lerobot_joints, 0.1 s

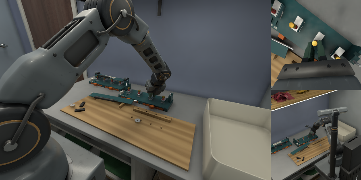R joints 16 44 87 42 40 -89, 630 -79 64, 37 34 -86, 67 -74 0, 14. Torso joints 439. Base. Camera 11 -287 377, 81 42 -41, 46 -89 1
{"j1.pos": 16.0, "j2.pos": 44.2, "j3.pos": 87.1, "j4.pos": 42.0, "j5.pos": 39.7, "j6.pos": -88.9, "grip.pos": 14, "t1.pos": 438.5, "forward.pos": 0.0, "left.pos": 0.0, "turn_left.pos": 0.0}

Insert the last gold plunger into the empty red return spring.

{"j1.pos": 16.0, "j2.pos": 45.0, "j3.pos": 87.1, "j4.pos": 42.6, "j5.pos": 39.2, "j6.pos": -89.7, "grip.pos": 10, "t1.pos": 438.5, "forward.pos": 0.0, "left.pos": 0.0, "turn_left.pos": 0.0}
